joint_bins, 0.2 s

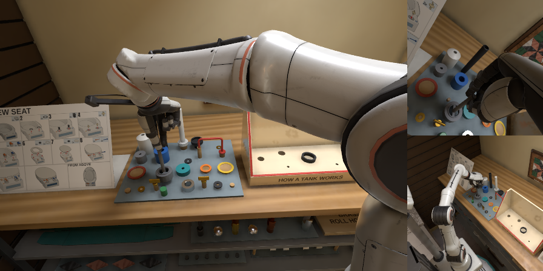R joints -46 4 95 -50 68 40, 523 368 162, 0 0 -100, 100 -1 0, 1, tips 20 54 176, 34 79 179, 9 73 176, -14 58 82, -31 58 75. Torso joints 357. Base. Camera -14 215 531, 84 1 -54, -2 -100 -5

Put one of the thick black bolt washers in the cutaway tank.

136 122 124 130 137 114 0 128 128 128 128 128 128 128 128 128 128 129 128 128 128 128 128 128 128 128
